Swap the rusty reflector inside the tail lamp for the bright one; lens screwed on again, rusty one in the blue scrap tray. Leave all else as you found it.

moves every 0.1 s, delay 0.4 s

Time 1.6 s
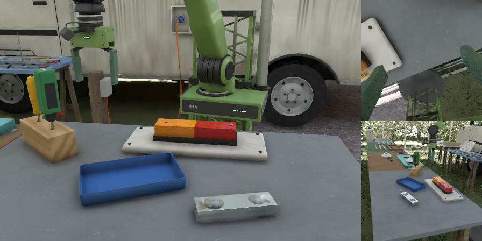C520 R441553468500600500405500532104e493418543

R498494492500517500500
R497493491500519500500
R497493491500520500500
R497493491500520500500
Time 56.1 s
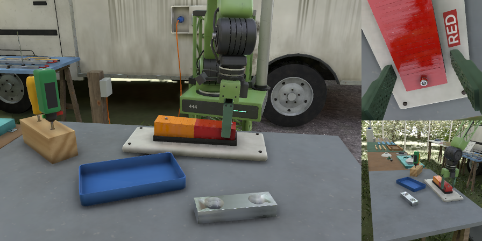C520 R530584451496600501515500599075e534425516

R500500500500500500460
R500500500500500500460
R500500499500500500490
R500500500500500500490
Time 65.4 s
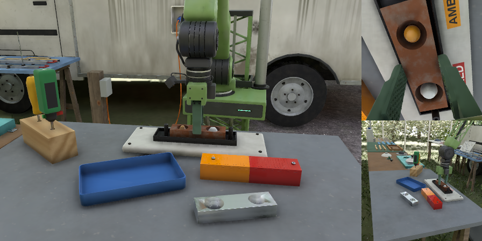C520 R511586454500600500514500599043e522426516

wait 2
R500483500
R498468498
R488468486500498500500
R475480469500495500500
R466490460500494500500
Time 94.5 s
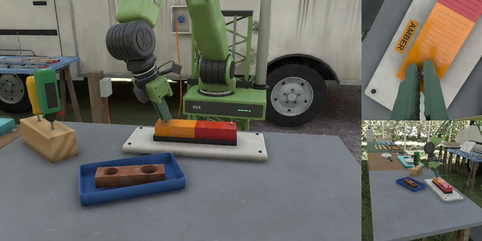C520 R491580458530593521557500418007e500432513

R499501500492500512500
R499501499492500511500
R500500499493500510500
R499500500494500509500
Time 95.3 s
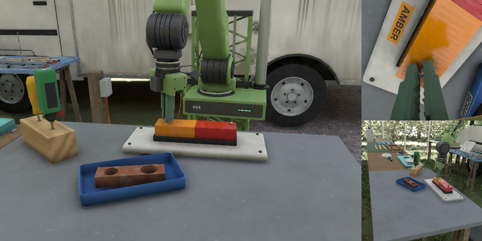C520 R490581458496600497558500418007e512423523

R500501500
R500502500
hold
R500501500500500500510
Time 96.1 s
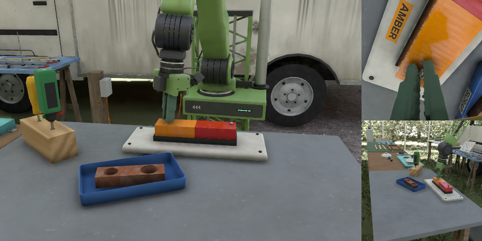C520 R490581458491599494558500418007e514423523

hold
R500494500
R500488500
R500482500
R500479500
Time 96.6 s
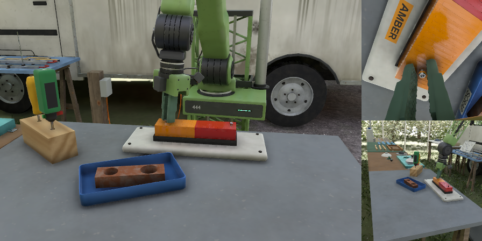C520 R490582458491599494558500418015e514423523

R500477501
R500479501
R499488499
hold
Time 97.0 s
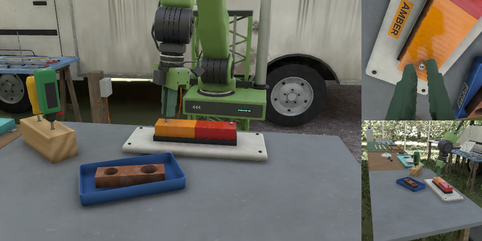C520 R490577457491599494558500419015e515421526

hold
hold
B500500499
B500500490
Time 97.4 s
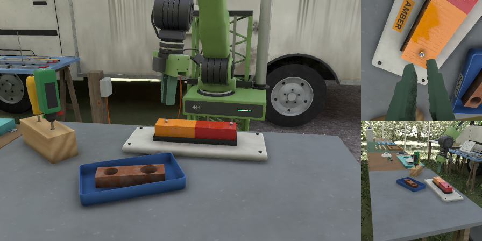C520 R490569458491599494558500418015e517417533

B500500475
B500500465
B500500468
B500500483
R501500500
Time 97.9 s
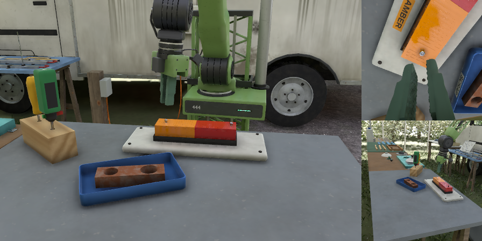C520 R489569458491599494557500418015e516418533

hold
hold
hold
R494493499500504499540
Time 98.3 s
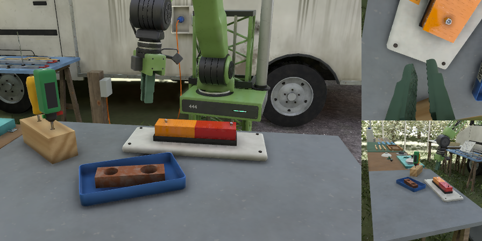C520 R475569463491599495550500413015e508418535

R487485497500509499540
R481477496499514499540
R477472494499518498540
R474469494499519498533
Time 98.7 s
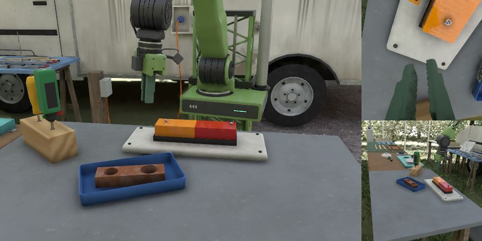C520 R476569463491599495550500414015e509418535

R473469493499519498500
R473469493500520498500
R472470493500520498500
R472473493500519498500
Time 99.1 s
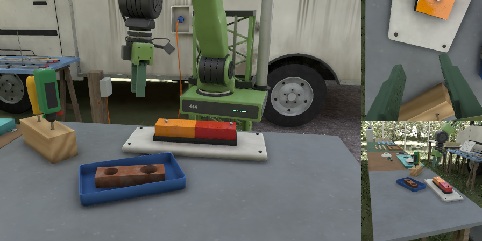C520 R468560461492600496533498406053e507416539

R470476493499519498500
R467480492500519498500
R465483492500519499500
R464487491500520499500
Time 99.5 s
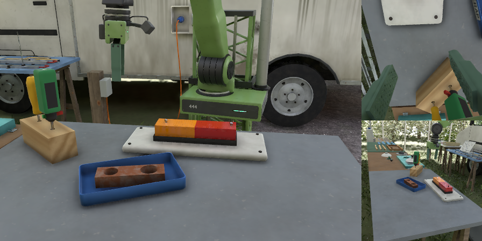C520 R458549458494600497508497400072e503415542

R462489491500520499500
R461493490500519498500
R461494490500519498500
R460496490500519499500
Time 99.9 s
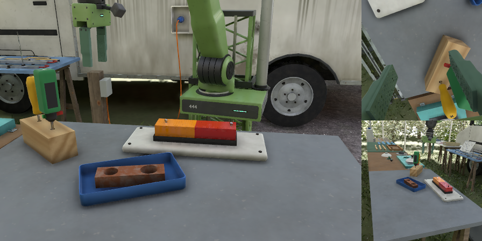C520 R443538455496600498476497403072e497417542

R462498490501519499500
R468498493501516499500
R477500494500511500500
R488500497500506500500
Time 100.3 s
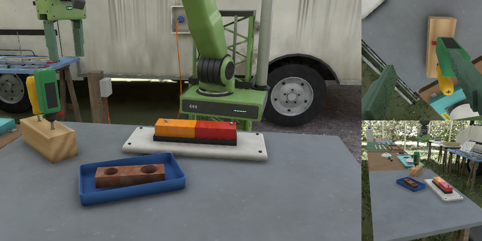C520 R427534451499600499449498414072e488422537

R496500499500502500500
hold
hold
R505506495
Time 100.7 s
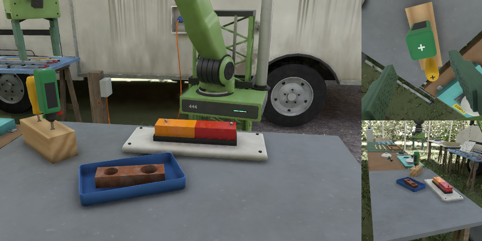C520 R413533447500600500431500428072e479427532

R510515491500499500500
R509528491
R505537495
R503543497
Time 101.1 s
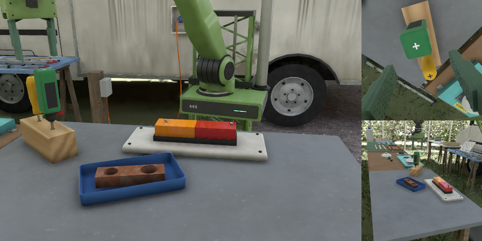C520 R412533447500600500429500429072e478428532

R502543499
R500537500
R500529501
R500519500
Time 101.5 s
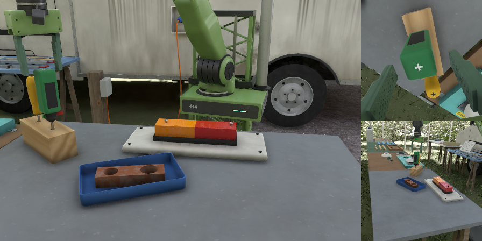C520 R415544444500600500430500429072e477431527

R500511500
hold
R500500500
R500500499500500500460
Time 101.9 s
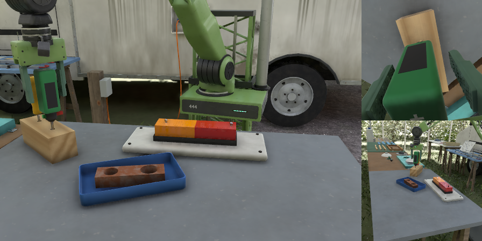C520 R416560444500600500430500429072e474435522

R500500500500500500460
R500500500500500500460
R500500500500500500460
R500500500500500500460
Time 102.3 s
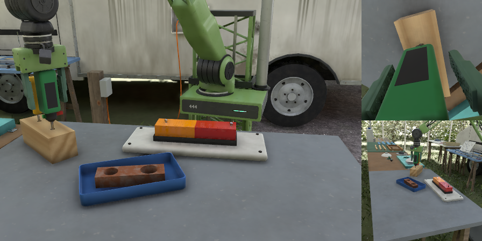C520 R416562444500600500430500429072e473436521

R500500500500500500490
R500500500500500500490
R500500500500500500490
hold
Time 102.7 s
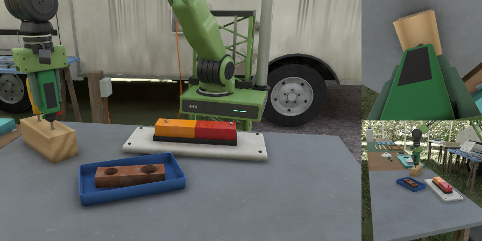C520 R415563443500600500430500429042e473436521

hold
hold
hold
R500491500
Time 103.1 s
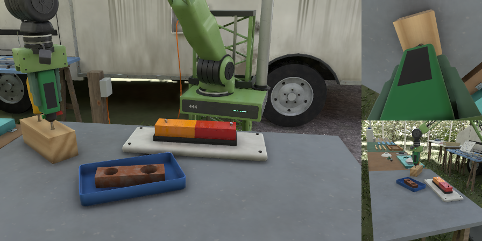C520 R416563443500600500430500429041e473436521

R500481500
R500473500
R500470500
R500469500
R504470501
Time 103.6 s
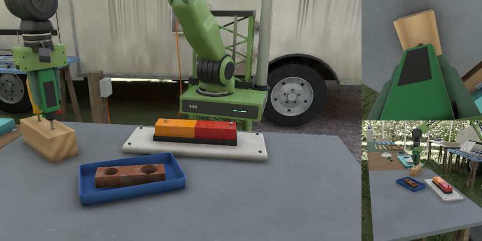C520 R415560443500600500430500429041e474436522

R520475504
R538481507
R550487509
R553493509
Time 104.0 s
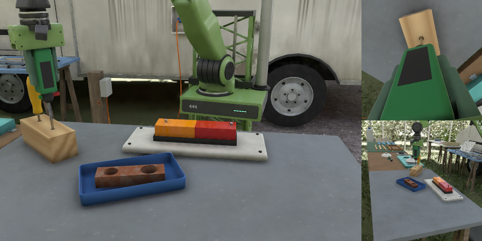C520 R415550443500600500430500429041e476432525

R554497509501500500500
R554497510
R554498510
R553498510500500500500
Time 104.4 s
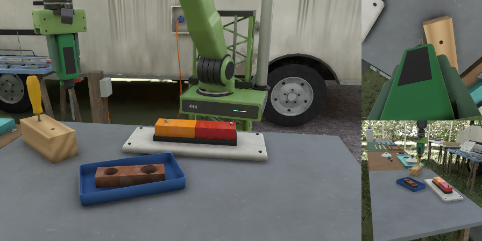C520 R432541447499600500430499429041e487425531

R554498510
R554498510501500500500
R554498510
R552499509
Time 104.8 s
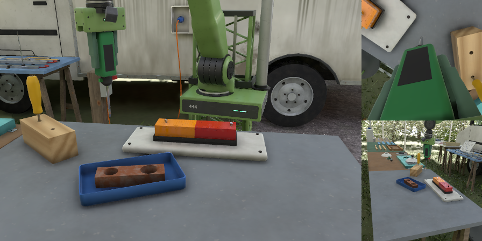C520 R455541451499600500430500429041e500418537

R543498508
R532499505
R517499503
R506499501500500500500
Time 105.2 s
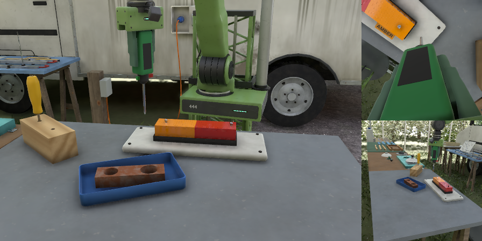C520 R478541455498600501430500429041e512413543

R500499500
hold
R499500500
R499507500
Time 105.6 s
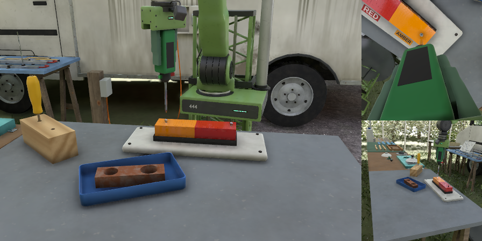C520 R489540457499600501430500429041e518411547

R500514500
R500514500
R500510501
R500507500
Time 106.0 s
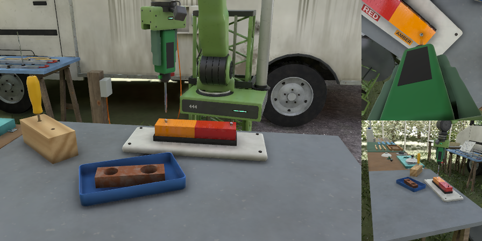C520 R489541457498600501430500429041e518411547

R500508500
hold
hold
R500508500
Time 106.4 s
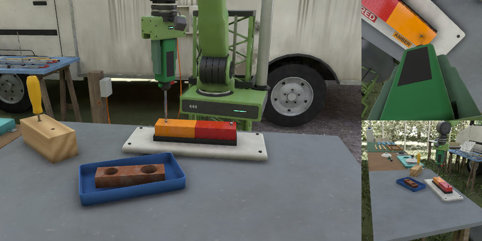C520 R489546457498600501430499429041e517412544

hold
hold
R500508500
hold
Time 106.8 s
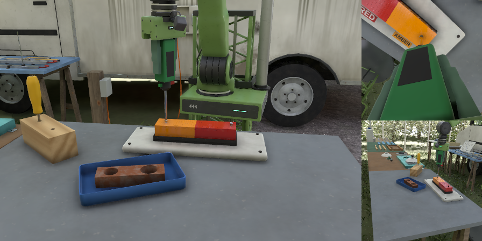C520 R489546457498600501430499429041e517412544

R500508500
hold
R500508500
hold
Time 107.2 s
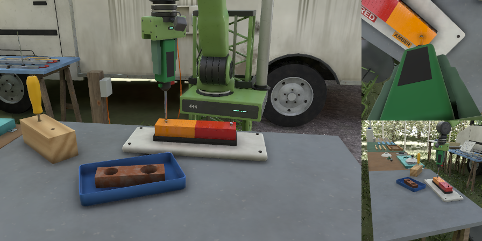C520 R489546458498600501430499429041e517412544

R500508500
hold
R500508500
hold
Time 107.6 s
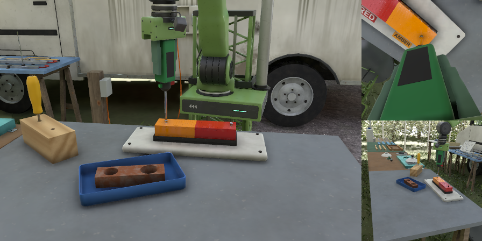C520 R489546458498600501430499429041e517412544

R500509500
hold
hold
hold
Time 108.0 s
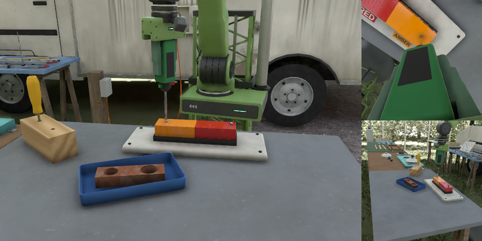C520 R489547458498600501430499429041e517412544

hold
hold
R500508500
hold
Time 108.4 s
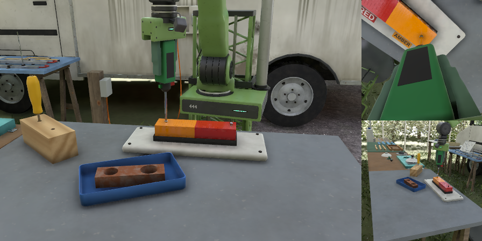C520 R489547457498600501430499429041e517412544

R500508500
hold
hold
hold
